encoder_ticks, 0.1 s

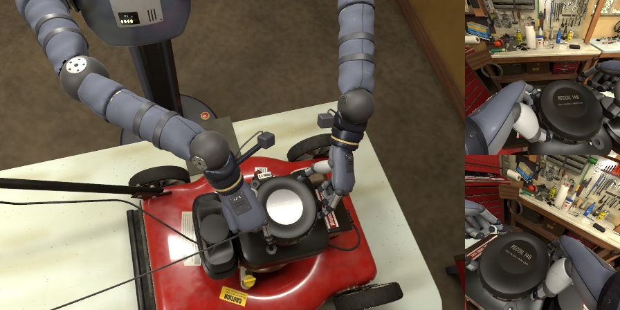R joints 96 -15 -86 32 -104 55 -131, 708 183 416, 0 32 -95, 99 14 5, 64, tips 8 -7 123, 11 100 124, 7 44 64, -10 41 57, -21 40 52. L joints -59 128 45 78 131 -28 28, 685 301 414, 11 -58 -80, -98 -19 0, 51, tips 7 -3 123, 11 -95 124, 6 -43 70, -10 -41 62, -22 -40 56. Torso joints 788. Camera 867 46 1183, -38 13 -92, 23 97 4
3135,1880,1065,2417,868,2669,559,64,8,-7,123,11,100,124,7,44,64,-10,41,57,-21,40,52,1382,3509,2561,2940,3541,1732,2364,51,7,-3,123,11,-95,124,6,-43,70,-10,-41,62,-22,-40,56,788

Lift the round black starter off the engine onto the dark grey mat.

3143,1867,1073,2405,878,2671,552,48,15,15,126,16,77,127,7,45,63,-10,43,56,-21,41,51,1386,3514,2570,2941,3546,1726,2363,36,15,-12,125,15,-83,126,6,-43,70,-10,-41,62,-21,-40,56,788
